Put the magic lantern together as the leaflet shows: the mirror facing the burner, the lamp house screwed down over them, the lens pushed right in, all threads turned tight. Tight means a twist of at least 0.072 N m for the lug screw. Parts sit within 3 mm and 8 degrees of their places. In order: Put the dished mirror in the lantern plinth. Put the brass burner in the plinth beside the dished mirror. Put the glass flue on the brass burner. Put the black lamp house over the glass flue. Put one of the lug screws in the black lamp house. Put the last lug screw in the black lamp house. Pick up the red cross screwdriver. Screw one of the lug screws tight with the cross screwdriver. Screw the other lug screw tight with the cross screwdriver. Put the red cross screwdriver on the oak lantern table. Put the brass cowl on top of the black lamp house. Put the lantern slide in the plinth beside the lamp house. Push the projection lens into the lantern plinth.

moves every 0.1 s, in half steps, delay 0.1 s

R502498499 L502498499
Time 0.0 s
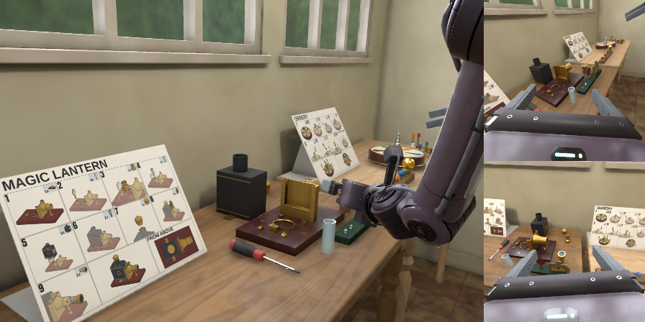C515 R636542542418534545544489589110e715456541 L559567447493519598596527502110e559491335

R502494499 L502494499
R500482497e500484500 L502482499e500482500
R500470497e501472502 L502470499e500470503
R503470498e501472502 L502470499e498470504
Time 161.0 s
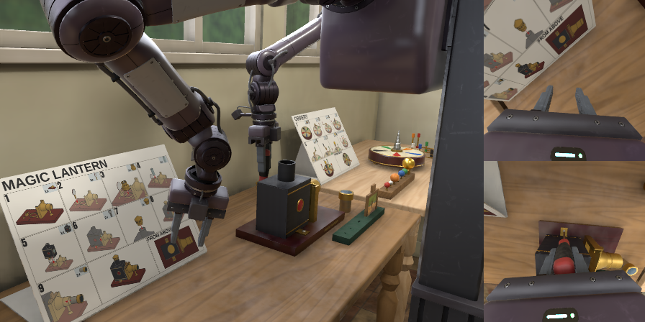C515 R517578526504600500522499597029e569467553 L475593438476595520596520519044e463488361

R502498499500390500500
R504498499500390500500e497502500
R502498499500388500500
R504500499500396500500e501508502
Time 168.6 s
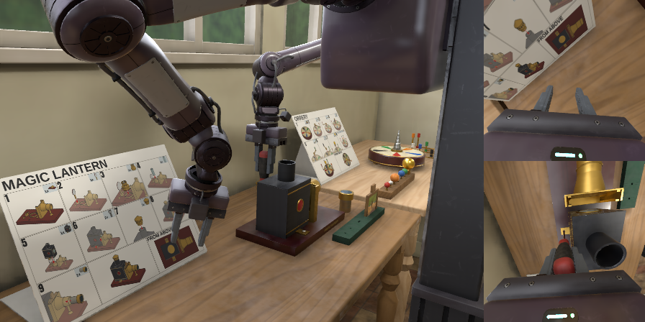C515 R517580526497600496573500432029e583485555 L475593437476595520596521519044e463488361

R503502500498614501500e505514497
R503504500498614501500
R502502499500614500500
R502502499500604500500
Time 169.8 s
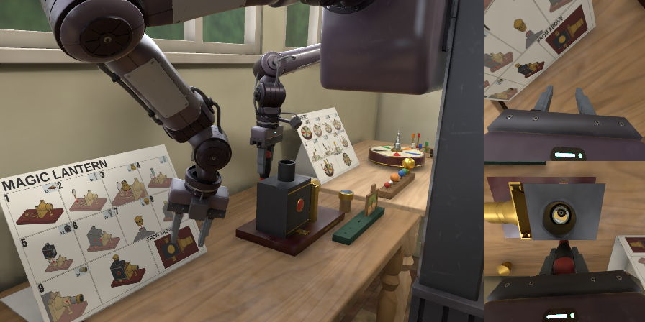C515 R517579526496600502450499413029e584489554 L475593438476595520596520519044e463488361

R502496499500392500500
R502498499500390500500
R503498500500390500500
R502498499500388500500e487482502
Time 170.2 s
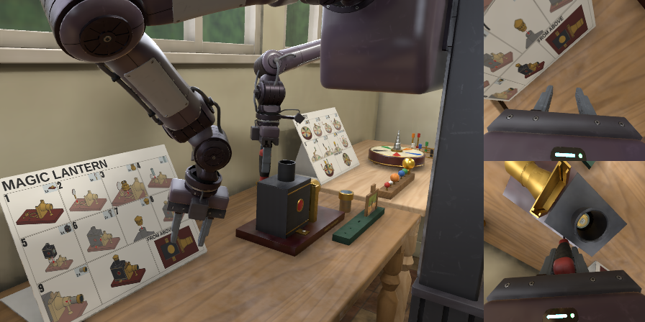C515 R517579526496600498523499403029e584485555 L475593437476595520596521519044e463488361

R502498499501388502500
R502498499501388502500
R503498498500388500500e481480501
R503498498500390500500
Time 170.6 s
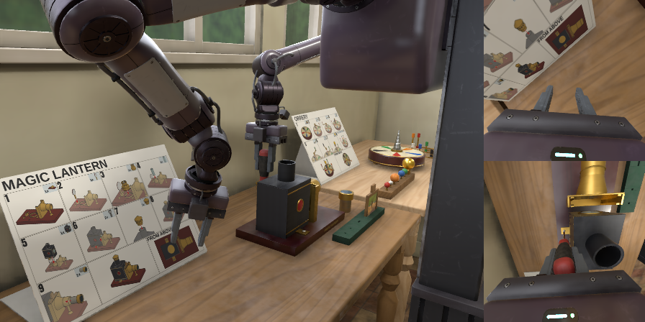C515 R517579526498600496589500454029e582482555 L475593438476595520596521519044e463488361

R502498499500390500500
R503500500500388500500
R503498500501388502500e475482496
R502498499501390502500
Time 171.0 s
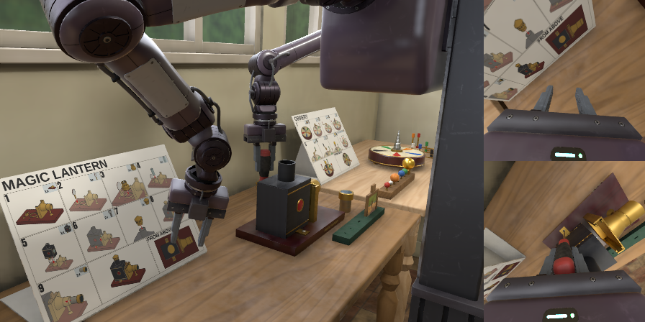C515 R517579526502600496593499537029e577478555 L475593438476595520596521519044e463488361

R502498499500388500500
R502498499500388500500
R502498499500390500500
R502498499500390500500
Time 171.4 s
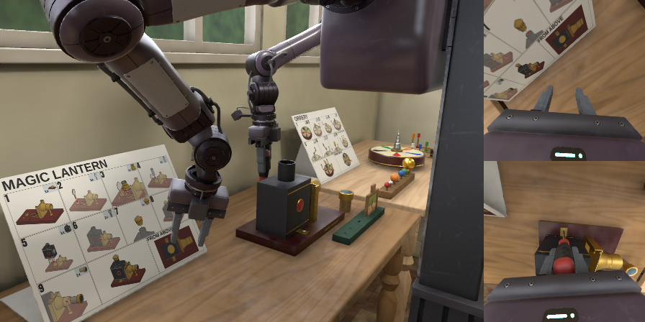C515 R517579526505600499533499595029e573474554 L475593437476595520596521519044e463488361

R503498500500388500500
R503498500500388500500
R502498499500390500500
R503500498500396500500
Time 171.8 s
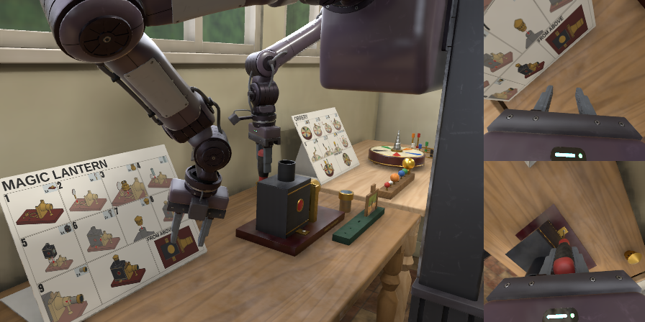C515 R517579526504600503441499581029e569469553 L475593438476595520596521519044e463488361

R502504499498436501500e490488497
R503510500500486500500
R503506500500544500500
R502502499500590500500
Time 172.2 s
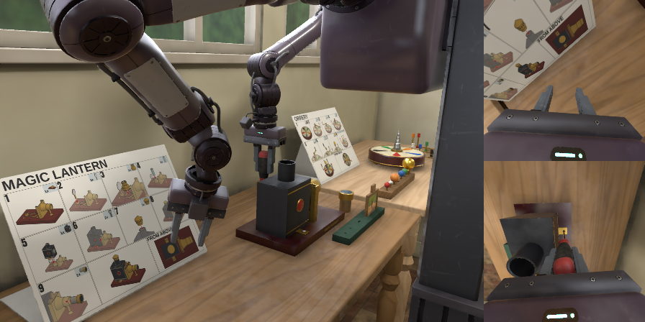C515 R517580526502600504416500554029e568467553 L475593437476595520596521519044e463488361

R502502499498610501500
R503502498500612503500
R503502498501612502500e508522501
R502502499500614500500
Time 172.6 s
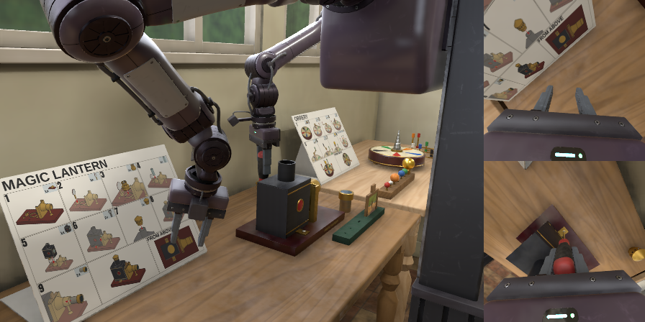C515 R517580526505600502475500597029e571473554 L475593438476595520596520519044e463488361

R502502499498614501500
R503502500500614503500
R502502499500614500500e514512502
R502502499500614500500
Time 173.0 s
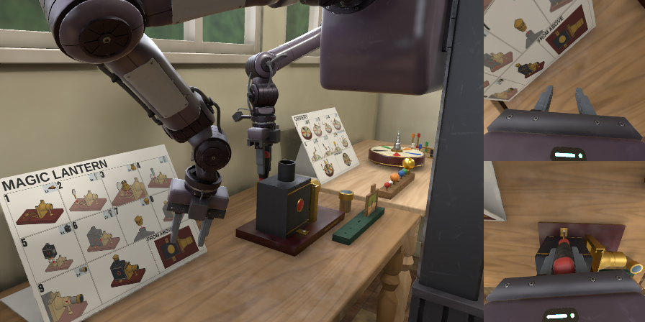C515 R517580526504600498557500582029e575477555 L475593437476595520596520519044e463488361

R502502499500614500500
R502502499500612500500e518518502
R503502500500612500500
R503502500501612502500
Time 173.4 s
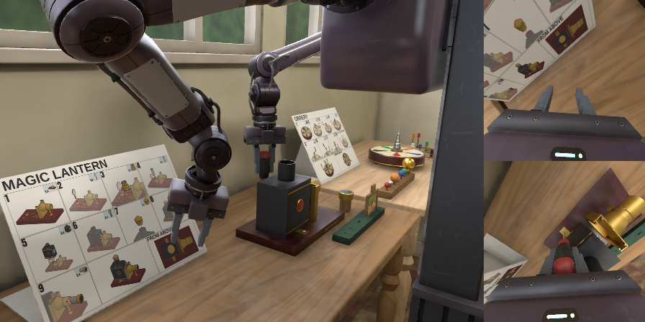C515 R517580526501600495599499510029e578480555 L475593437476595520596520519044e463488361

R503502500500614500500e517518500
R503502500500614500500
R502502499500612500500
R502502499500612500500e506514498
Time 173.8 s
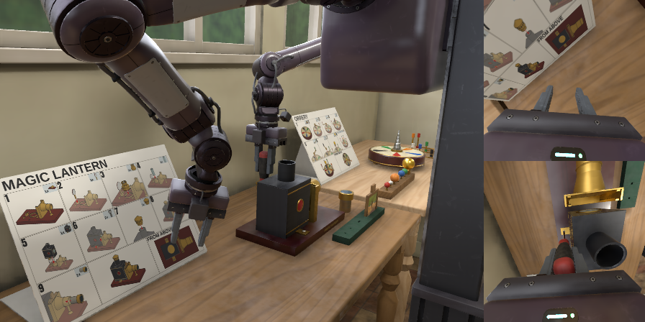C515 R517580526497600496573499431029e582484555 L475593437476595520596521519044e463488361

R503502500500614500500
R503502500498614501500
R503502500498614501500
R502502499500604500500e495512496
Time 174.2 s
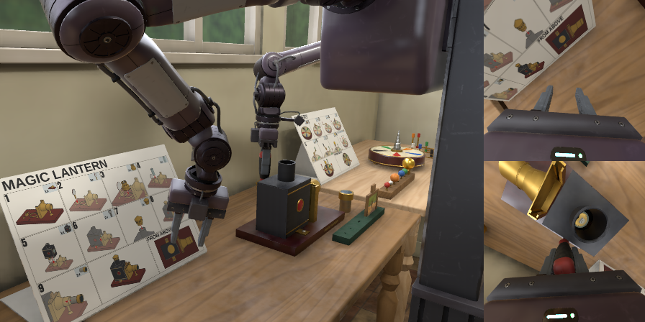C515 R517580526495600500485499401029e584488554 L475593437476595520596520519044e463488361

R502502499500564500500
R503502498500522500500 L502500499
hold
R504502499498502501500
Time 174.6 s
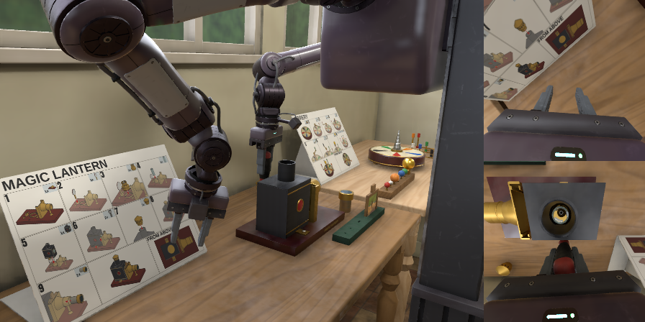C515 R517580526496600502448500414029e583489554 L475593438476595520596520519044e463488361

hold
hold
R502496499
R502490499500492500500
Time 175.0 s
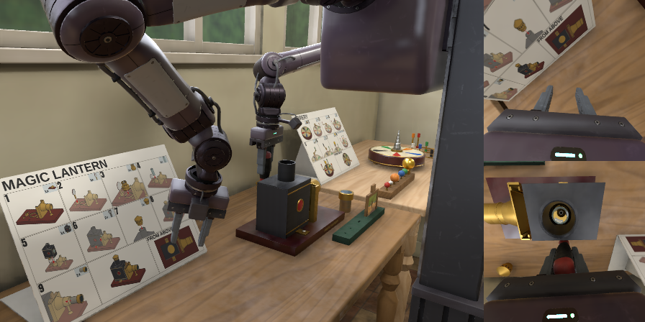C515 R517580526496600502448499415029e584489554 L475593438476595520596521519044e463488361

R502490499500452500500
R503494498500410500500
R503498498500392500500
R502498499501390502500e492484503
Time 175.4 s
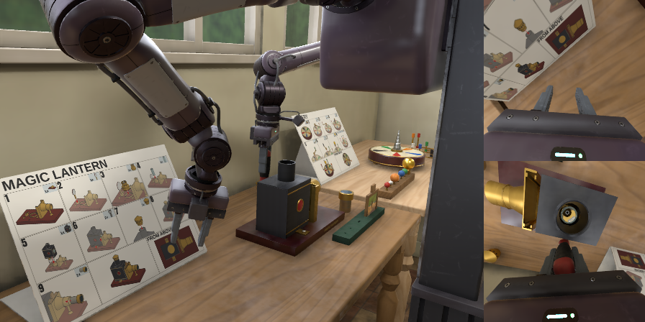C515 R517579526496600500492499400029e584487555 L475593438476595520596521519044e463488361

R502498499501390502500
R502498499500388500500
R502498499500388500500
R502498499500388500500e480482500
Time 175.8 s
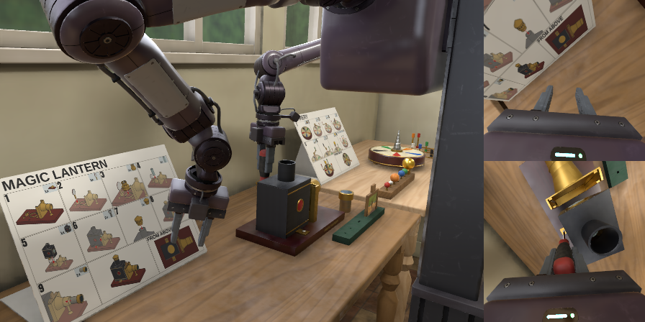C515 R517579526497600497562499421029e583484555 L475593438476595520596521519044e463489361

R502498499500390500500
R502498499501390502500
R503498498501388502500e477480499
R504498499500388500500
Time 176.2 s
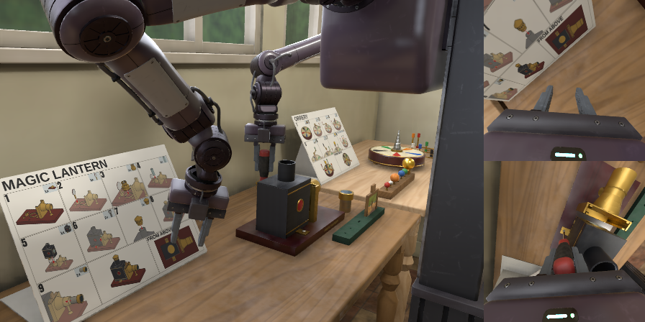C515 R517579526500600495600500495029e580481555 L475593438476595520596520519044e463488361

R503498500500388500500
R502498499500388500500
R502498499500390500500
R502498499500390500500e478478496
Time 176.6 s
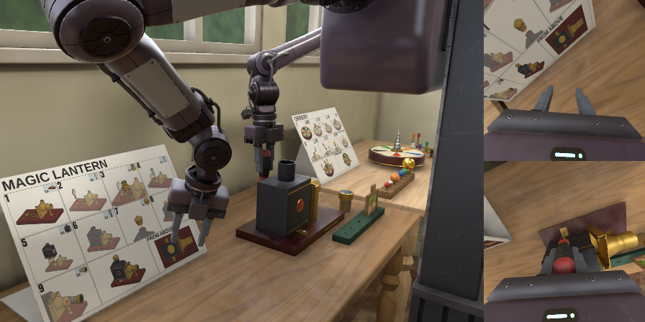C515 R517579526504600497561500580029e574476554 L475593438476595520596521519044e463488361

R503498500501390502500
R502498499501388502500
R502498499500388500500
R503498500500390500500e481474494
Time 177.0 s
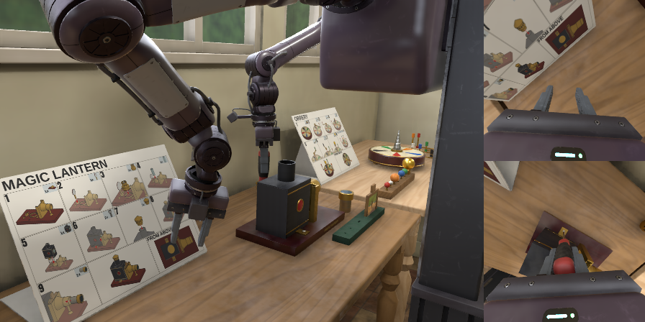C515 R517579526504600501490499600029e571472554 L475593438476595520596521519044e463488361

R502498499500390500500
R502500499500396500500
R503506498500436500500
R503510500500486500500
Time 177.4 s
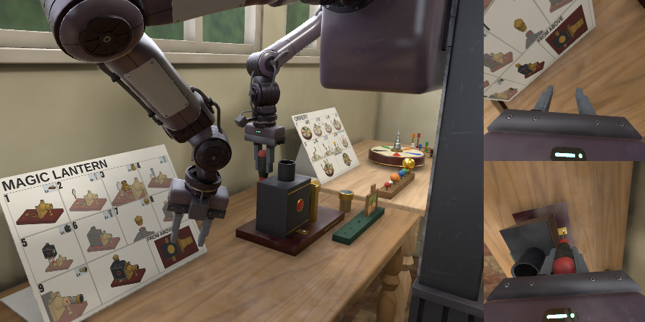C515 R517579526502600504420499560029e568467553 L475593438476595520596520519044e463488361

R503506500500544500500
R502502499498590501500
R502502499498610501500
R502502499498614501500
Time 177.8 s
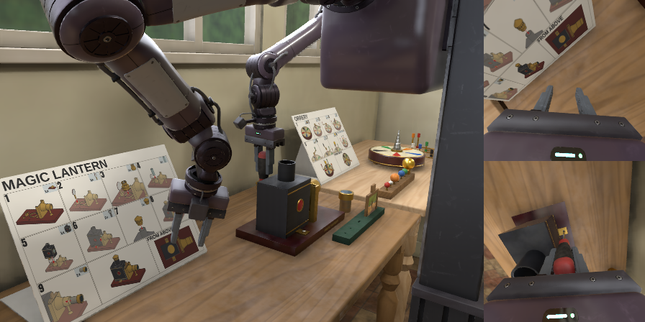C515 R517580526504600503438500578029e569470553 L475593437476595520596520519044e463488361

R502502499500614500500e508522501
R503502498501614502500
R503502498501614502500
R503502500498614501500
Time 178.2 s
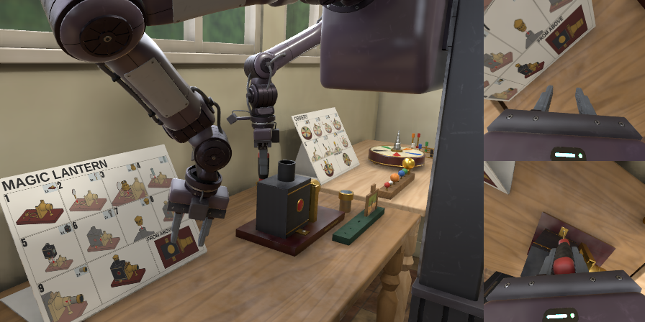C515 R517580526505600499528499596029e573476554 L475593437476595520596520519044e463488361

R503502500498614501500e516522501
R502502499500614500500
R502502499500614500500
R502502499500612500500
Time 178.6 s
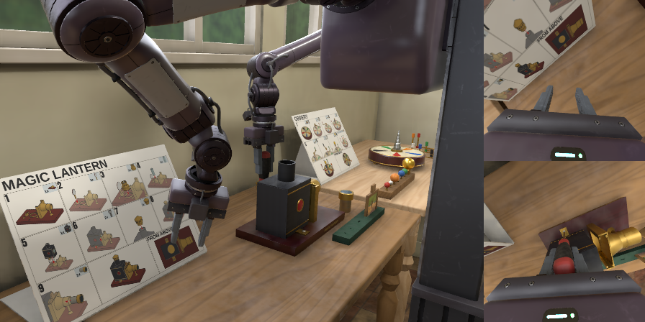C515 R517580526503600496586499550029e576479555 L475593438476595520596521519044e463488361

R502502499500614500500e518514502
R502502499500614500500
R503502500500614500500
R503502500500614500500
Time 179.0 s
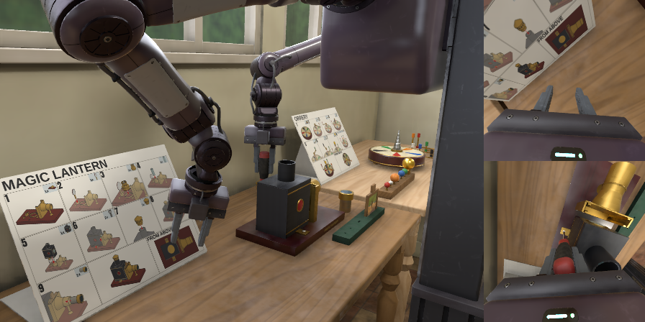C515 R517580526499600495591499458029e582484555 L475593438476595520596521519044e463488361

R503502500500614500500
R503502500500614500500e509514499
R503502500500614500500
R503502500500614500500
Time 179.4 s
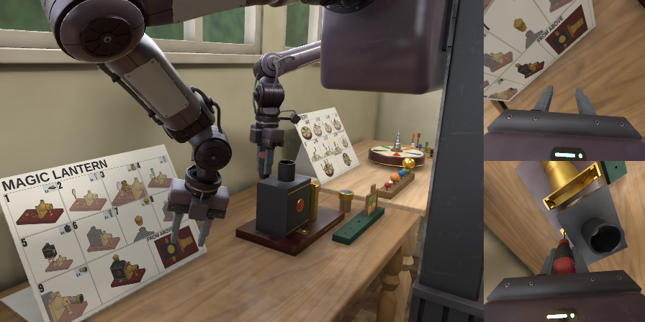C515 R517580526496600498538499407029e584486555 L475593437476595520596520519044e463488361

R503502498500612500500
R503502498500606500500e498512497
R503502500498566501500
R503502500498524501500
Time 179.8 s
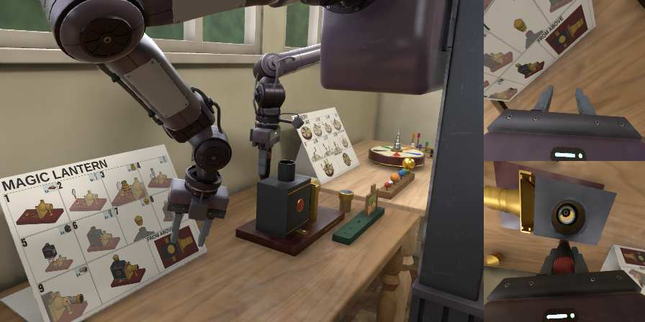C515 R517580526496600502457500410029e584490554 L475593438476595520596521519044e463488361

hold
hold
R503496498
R503490498500494500500
